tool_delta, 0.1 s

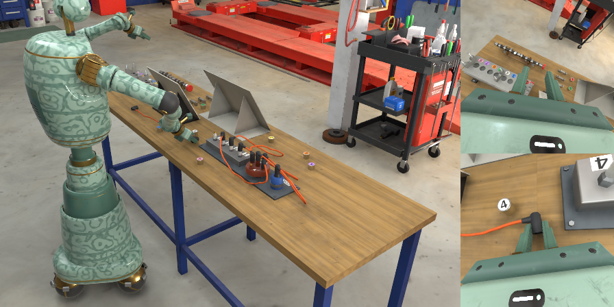R -189 1020 1993, 48 71 51, 71 2 -70, 21. L -484 637 2532, 51 57 64, 78 0 -62, 34. Base. Camera 1038, 0 48 88, 100 0 0

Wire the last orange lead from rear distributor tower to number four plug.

R500499499500500500522 L499500500500500498509 B500500500
